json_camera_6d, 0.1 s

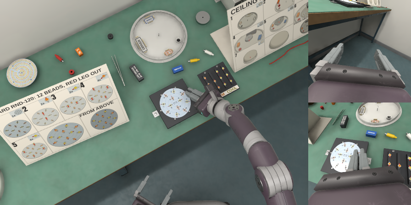R 137 -36 1419, -60 -36 71, 65 -74 18, 7. L 16 324 1445, 50 -73 46, 86 49 -15, 94. Base. Camera 2218, 0 -25 -97
{"right": {"position": [0.137, -0.036, 1.419], "rotation": [-0.459, -0.574, -0.679, 0.653, -0.735, 0.180], "gripper": 0.007}, "left": {"position": [0.016, 0.324, 1.445], "rotation": [0.117, -0.471, -0.874, 0.859, 0.490, -0.149], "gripper": 0.094}, "base": [0.000, 0.000, 0.000]}

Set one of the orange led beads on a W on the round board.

{"right": {"position": [0.105, -0.005, 1.415], "rotation": [-0.452, -0.588, -0.671, 0.667, -0.723, 0.183], "gripper": 0.007}, "left": {"position": [0.016, 0.324, 1.444], "rotation": [0.117, -0.472, -0.874, 0.859, 0.489, -0.149], "gripper": 0.094}, "base": [0.000, 0.000, 0.000]}
